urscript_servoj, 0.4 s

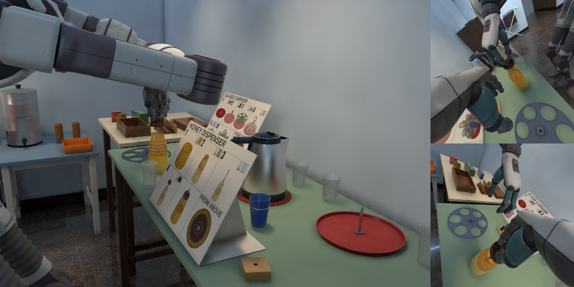R joints 97 -7 -91 103 44 -76 61, 457 408 228, 1 -2 -100, 63 78 0, 15, tips 22 39 153, 30 72 154, 6 77 154. L joints 26 102 -29 97 142 -61 -94, 490 595 230, 1 0 -100, -25 97 0, 74, tips 21 -11 153, 30 -105 155, 5 -106 155. Torso joints 497. Base. Camera 274 -1059 534, 27 92 -27, 96 -28 2
servoj([1.6855, -0.1164, -1.5849, 1.7940, 0.7736, -1.3204, 1.0628]) # right
rq_move(222) # right
set_thumb([0.022, 0.039, 0.153]) # right
set_index([0.030, 0.072, 0.154]) # right
set_middle([0.006, 0.077, 0.154]) # right
servoj([0.4550, 1.7841, -0.5145, 1.6920, 2.4735, -1.0632, -1.6406]) # left
rq_move(97) # left
set_thumb([0.021, -0.011, 0.153]) # left
set_index([0.030, -0.105, 0.155]) # left
set_middle([0.005, -0.106, 0.155]) # left
set_torso([0.497])
set_base([0.000, 0.000, 0.0000])

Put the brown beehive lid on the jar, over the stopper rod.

servoj([1.6717, -0.1152, -1.5969, 1.7891, 0.7569, -1.3111, 1.0641]) # right
rq_move(254) # right
set_thumb([0.022, 0.049, 0.150]) # right
set_index([0.029, 0.067, 0.153]) # right
set_middle([0.007, 0.071, 0.152]) # right
rq_move(96) # left
set_base([0.000, 0.000, -0.0001])
